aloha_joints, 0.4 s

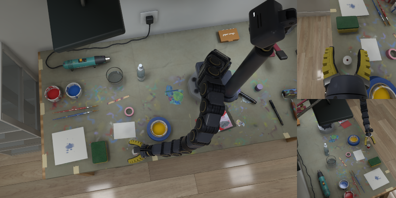R joints -43 20 -18 27 -85 12 -9, 396 264 80, 79 -16 -59, -20 -98 -2, 56. Camera 346 412 1227, -5 -31 -95, -99 16 0
[-0.753, 0.348, -0.321, 0.472, -1.476, 0.213, -0.157, 0.64]

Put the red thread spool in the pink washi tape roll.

[-0.823, 0.361, -0.346, 0.482, -1.418, 0.216, -0.080, 0.62]
